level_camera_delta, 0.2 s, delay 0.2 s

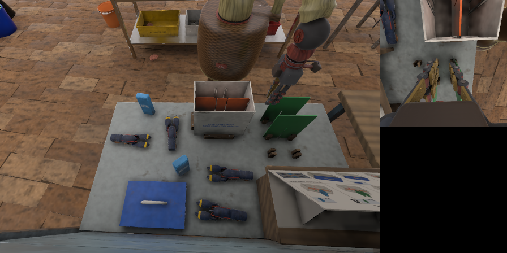R 315 577 446, -1 100 0, 3 0 100, 26. Base. Camera 821, -3 88 48, 100 4 0

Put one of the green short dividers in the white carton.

R622502464500500499500 B500500500
